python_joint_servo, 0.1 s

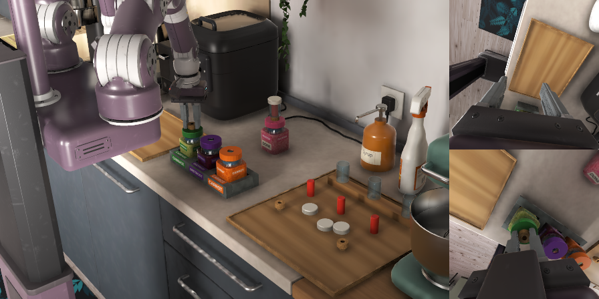R joints -44 61 19 66 -1 33 1, 409 146 125, 2 0 -100, 69 -72 1, 23. L joints 36 29 35 104 0 13 -116, 322 380 179, -1 -1 -100, 99 16 -1, 69. Torso joints 961. Base. Camera -495 -1311 914, 51 73 -46, 81 -59 -5
right.servo_j([-0.768, 1.063, 0.337, 1.150, -0.021, 0.581, 0.021])
right.gripper.move(0.023)
left.servo_j([0.627, 0.511, 0.611, 1.808, -0.005, 0.223, -2.031])
left.gripper.move(0.069)
torso.move(0.961)
base.move(0.000, 0.000, 0.000)

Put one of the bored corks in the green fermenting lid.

right.servo_j([-0.768, 1.081, 0.339, 1.141, -0.020, 0.577, 0.020])
right.gripper.move(0.014)
left.servo_j([0.626, 0.510, 0.609, 1.809, -0.006, 0.226, -2.029])
